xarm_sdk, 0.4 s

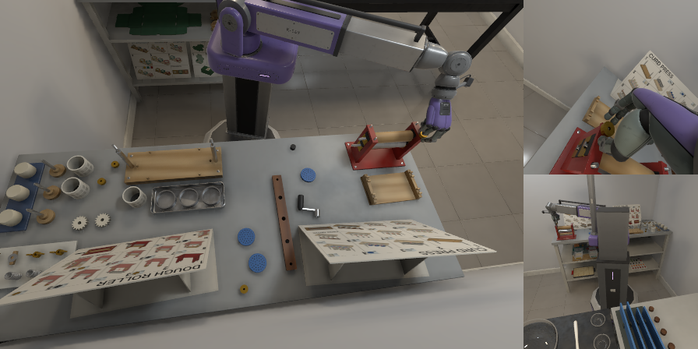R 314 705 1036, -1 -1 -100, 98 21 -1, 28, tips 14 24 122, 23 67 122, 6 67 123, -7 29 65, -17 31 57. Base. Camera 903 176 1705, -44 -1 -90, -16 98 7
arm.set_servo_cartesian([314.2, 705.3, 1036.0, -179.6, 0.4, 102.1])
arm.set_gripper_position(258)
arm.move_thumb(14.4, 23.7, 121.9)
arm.move_index(23.1, 67.2, 122.5)
arm.move_middle(5.8, 66.6, 123.2)
arm.move_ring(-7.4, 28.9, 65.2)
arm.move_little(-16.7, 31.2, 56.7)
base.move(0.0, 0.0, 0.0)

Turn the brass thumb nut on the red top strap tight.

arm.set_servo_cartesian([312.2, 705.6, 1035.8, -179.9, 0.2, 154.5])
arm.set_gripper_position(260)
arm.move_thumb(14.2, 24.4, 121.8)
arm.move_index(23.1, 69.2, 122.5)
arm.move_middle(5.9, 69.3, 123.2)
arm.move_ring(-8.2, 30.3, 73.5)
arm.move_little(-17.4, 31.0, 67.4)
base.move(-0.1, 0.0, 0.0)
